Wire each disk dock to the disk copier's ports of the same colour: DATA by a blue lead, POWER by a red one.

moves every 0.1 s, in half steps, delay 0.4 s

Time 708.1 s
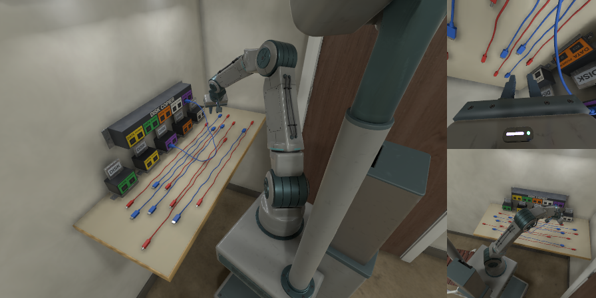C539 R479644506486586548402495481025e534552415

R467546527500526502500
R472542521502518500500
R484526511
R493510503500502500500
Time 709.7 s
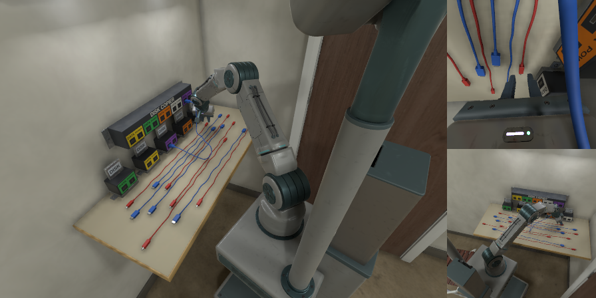C539 R468660516502586550401493515025e513567425

R502518500
R500514500
hold
hold
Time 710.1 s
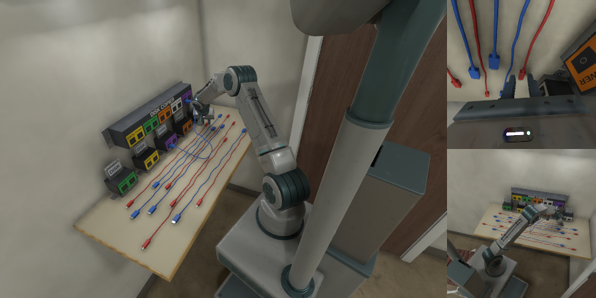C539 R468667519502587550400498506025e511571429

hold
R498506500500500500475
hold
hold
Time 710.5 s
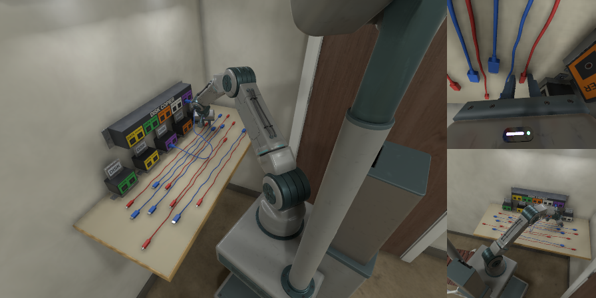C539 R468668519502586550400499506025e511572429

hold
hold
hold
hold
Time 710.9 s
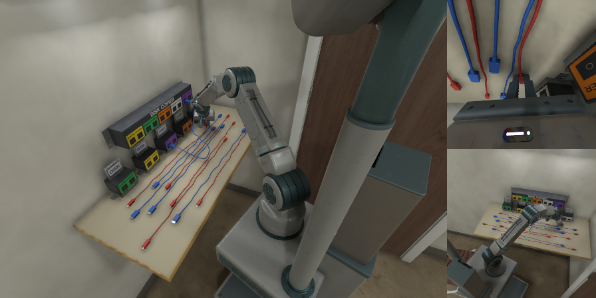C539 R468668519502586550400499506011e511572429

hold
hold
R498496500500498502500
R500486498500494502500
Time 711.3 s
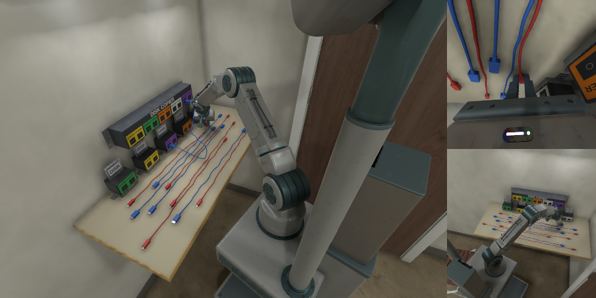C539 R468668519502586550400499506011e511572429

R507472495500484500500
R512464490500474500500
R517466485500468500500
R518472479500464500500
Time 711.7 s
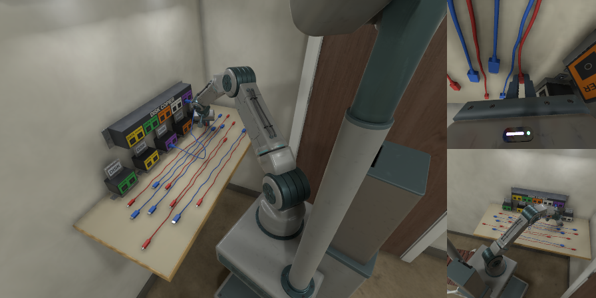C539 R468667518501586550400498504011e512571428

R515478474500462500500e568476496
R512480470500462500500
R506484467498460500500
R496488465500460500500
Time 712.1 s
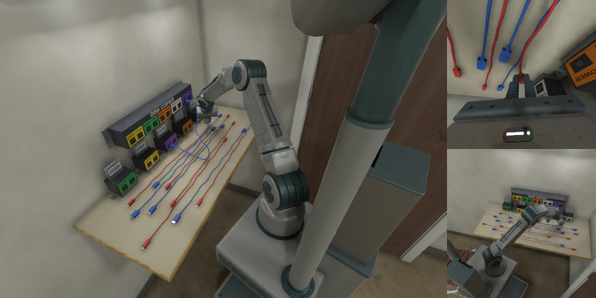C539 R471660515489586549402499481011e522564426

R488494465500462500500
R480498464500462500500
R475502467500462500500
R472506473500462500500
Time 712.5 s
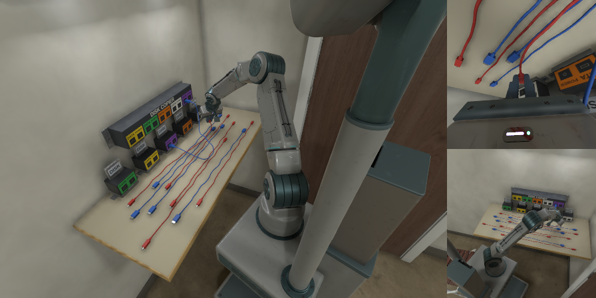C539 R472657508476586544412499453011e536560426

R467508478500462500500
R467510482500462500500
R463512489500462500500
R464514498500464500500
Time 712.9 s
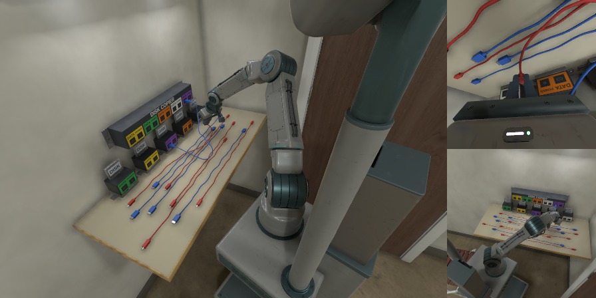C539 R467657501465586536429500430011e544563428

R465512504500474500500
R468510507500486500500
R479504504502494500500
R489502504
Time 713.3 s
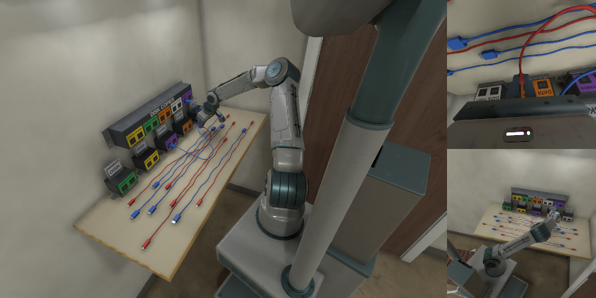C539 R459660498456587524452500412011e549572436

hold
hold
hold
hold
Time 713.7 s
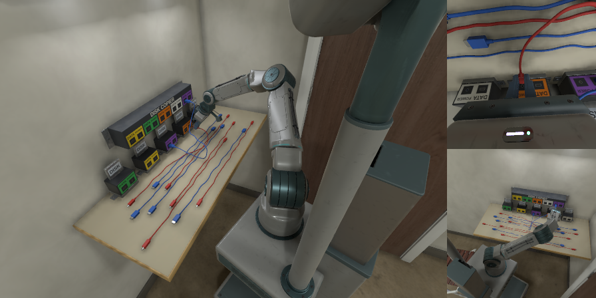C539 R455661499454586522458501409011e547577439

hold
hold
R489500504e498514510
R480502509e490518512
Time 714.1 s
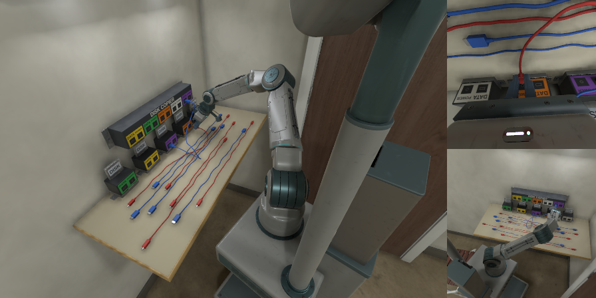C539 R454661500454586522458501409011e547577439

R476502512e480516511
R478498510500498500500e479510506
R485498505e487506504
hold
